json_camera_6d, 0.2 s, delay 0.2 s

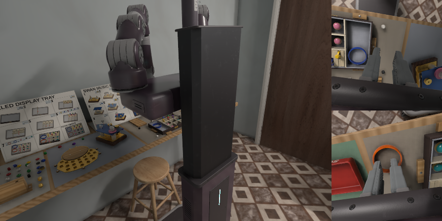R 185 20 1177, 8 93 37, -78 29 -56, 17. L -86 -4 973, 7 99 12, -81 12 -58, 27. Base. Camera 497, -7 -93 -36
{"right": {"position": [0.185, 0.020, 1.177], "rotation": [0.623, 0.245, -0.743, -0.779, 0.285, -0.559], "gripper": 0.017}, "left": {"position": [-0.086, -0.004, 0.973], "rotation": [0.587, 0.060, -0.807, -0.807, 0.125, -0.577], "gripper": 0.027}, "base": [0.000, 0.000, 0.000]}

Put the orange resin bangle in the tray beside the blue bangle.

{"right": {"position": [0.185, 0.021, 1.177], "rotation": [0.622, 0.246, -0.743, -0.779, 0.281, -0.560], "gripper": 0.017}, "left": {"position": [-0.178, 0.006, 0.924], "rotation": [0.649, -0.056, -0.759, -0.746, 0.151, -0.649], "gripper": 0.027}, "base": [0.000, 0.000, 0.000]}
